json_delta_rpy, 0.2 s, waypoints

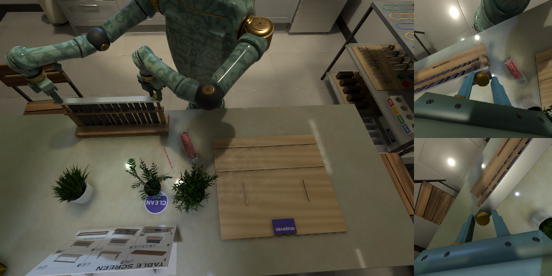R 600 -425 263, 2 1 -100, 10 100 1, 38. L 345 -66 262, 0 0 -100, -1 100 0, 37. Base. Camera 754 454 1013, -41 -24 -88, -54 84 2

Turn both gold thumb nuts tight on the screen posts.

{"right": {"position": {"x": 0.6, "y": -0.3, "z": -0.2}, "rotation": {"roll": -0.2, "pitch": 0.1, "yaw": 30.0}}, "left": {"position": {"x": 0.5, "y": -0.3, "z": 0.7}, "rotation": {"roll": 0.0, "pitch": 0.0, "yaw": 30.1}}, "base": {"forward": -0.1, "left": 0.1, "turn_left": 0.0}}
